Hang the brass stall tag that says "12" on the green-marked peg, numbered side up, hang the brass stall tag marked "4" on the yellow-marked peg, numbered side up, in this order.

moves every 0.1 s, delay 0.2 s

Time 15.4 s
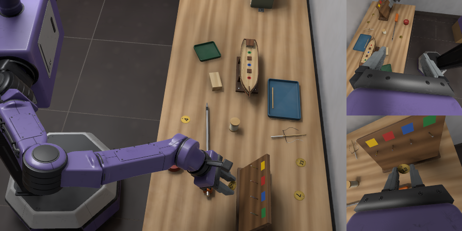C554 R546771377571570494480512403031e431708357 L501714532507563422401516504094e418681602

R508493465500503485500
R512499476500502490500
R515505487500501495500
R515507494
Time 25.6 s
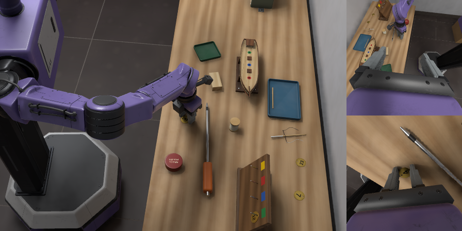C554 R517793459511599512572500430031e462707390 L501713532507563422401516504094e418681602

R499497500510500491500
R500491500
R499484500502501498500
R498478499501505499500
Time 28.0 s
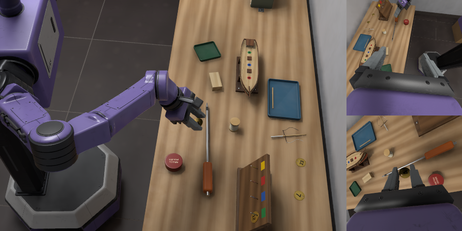C554 R527761426559581502466527410031e440695366 L501713532507563423401516504094e418681602

R516500468509519492500
R516500469509518490500
R515499471509517489500
R515499471509517488500
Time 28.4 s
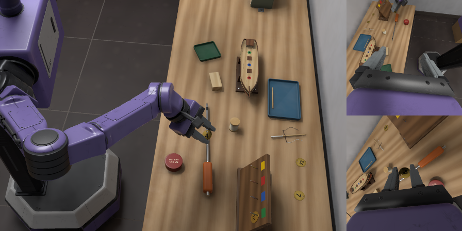C554 R533761416564577497451539422031e437698362 L501714532507563423401516504094e418681602

R515499472509516487500
R515500473509516487500
R515501475509516487500
R517502476510516487500
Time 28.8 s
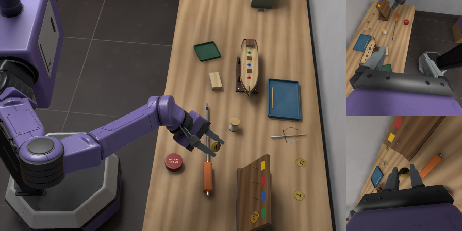C554 R538761406574567492443555439031e434702360 L501713532507563423401516504094e418681602

R520504479511515487500
R523507483512514487500
R526510488513513488500
R525512493513512489500e517515509
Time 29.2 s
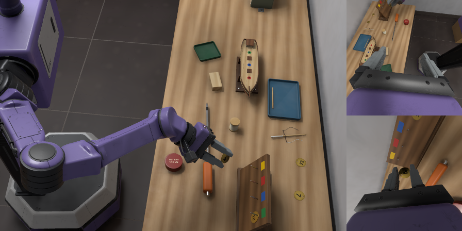C554 R545762398581556484443571458031e436705360 L501713532507563423401516504094e418681602

R523511496511510490500
R519510498507506494500
R517508498503503497500
R511505499
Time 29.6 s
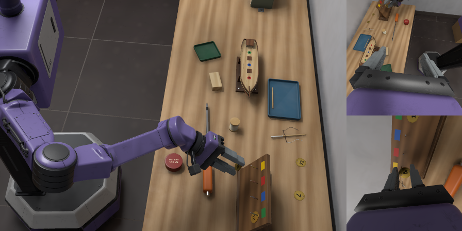C554 R553766395585548480448583478031e441710363 L501714532507563423401516504094e418681602

R505503500
hold
hold
R502501500
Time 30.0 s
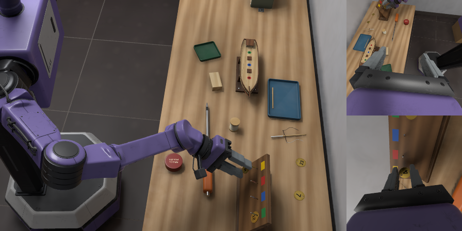C554 R557768394586547479449584480031e444710365 L501713532507563423401516504094e418681602

R504502500
R506503500
R505503500
R504502500
R503502499
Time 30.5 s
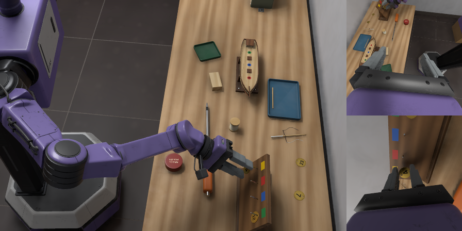C554 R559768394586547479449584480031e445711366 L501714532507563423401516504094e418681602

R503502499
R503502500
hold
hold
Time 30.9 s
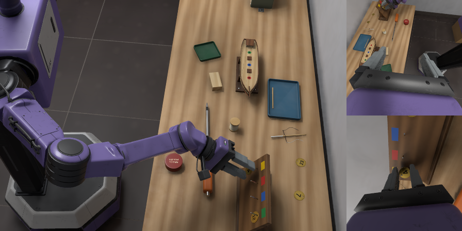C554 R560769394586547479449583480031e446711367 L501713532507563423401516504094e418681602

R500500500
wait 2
R504502499
R508504499
R511506498
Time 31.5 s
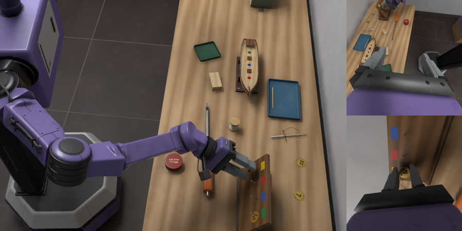C554 R560770394586547480449583480031e446711367 L501713532507563423401516504094e418681602

R510505499500500500510
R506503499
hold
hold
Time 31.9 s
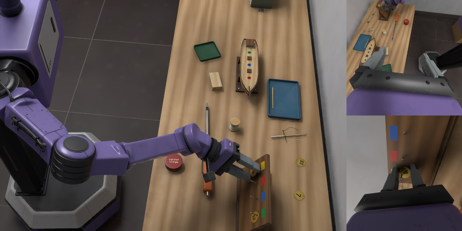C554 R564771394586547479449583480041e449712370 L501714532507563423401516504094e418681602

R498500500
R492496501
R485491502
R476486503
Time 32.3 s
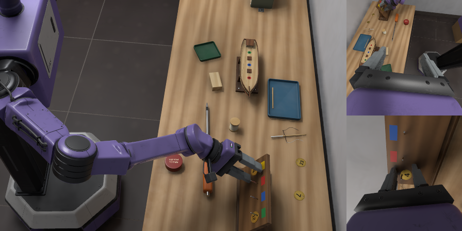C554 R564772394586547479449583480041e448712369 L501713532507563423401516504094e418681602

R471482503500500500514
R466476504501500503500
R465469504502499507524
R467465504503499512500e473487484
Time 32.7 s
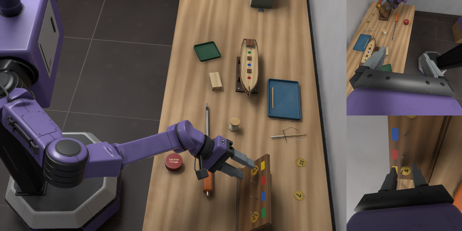C554 R554765395585548480448583480055e441709363 L501713532507563422401516504094e418681602

R470466504504499514500
R477473504504499513500
R484481503503499510500
R492490501
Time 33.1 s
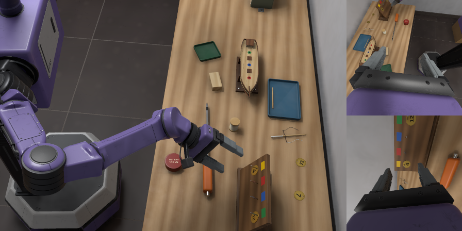C554 R543754396578560483437576482070e432705358 L501713532507563422401516504094e418681602

R497495500
hold
hold
hold
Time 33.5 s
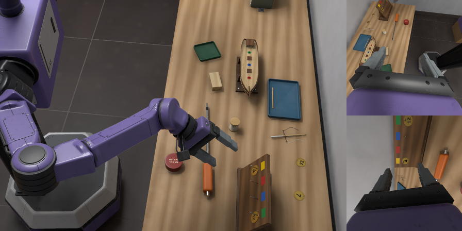C554 R541751397575564484434573483070e431703358 L501713532507563423401516504094e418681602

hold
hold
hold
hold
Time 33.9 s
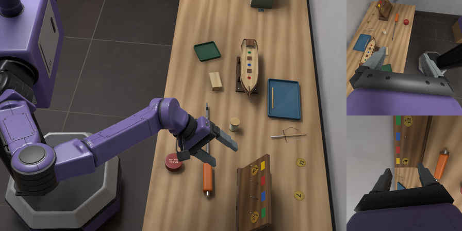C554 R541751396575564484434573483070e431703358 L501713532507563423401516504094e418681602

hold
hold
hold
hold
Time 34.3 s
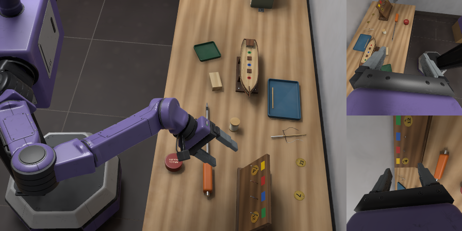C554 R541751396575564484434573483070e431703358 L501713532507563423401516504094e418681602

done
